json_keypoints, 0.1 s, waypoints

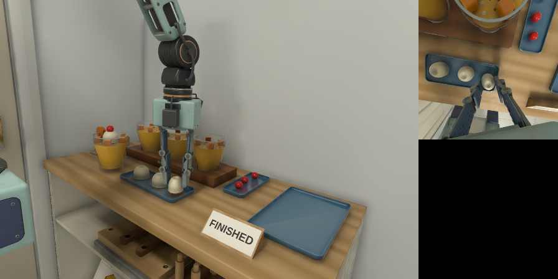R 423 -27 52, 1 0 -100, 43 -90 0, 33. Base. Camera -2 -445 298, 77 59 -25, 62 -78 6
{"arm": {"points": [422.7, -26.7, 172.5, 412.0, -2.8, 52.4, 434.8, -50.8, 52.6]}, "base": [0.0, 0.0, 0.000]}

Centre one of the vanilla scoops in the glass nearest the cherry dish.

{"arm": {"points": [432.7, -25.1, 224.9, 422.3, -1.7, 104.9, 444.4, -47.6, 104.8]}, "base": [0.0, 0.3, 0.000]}
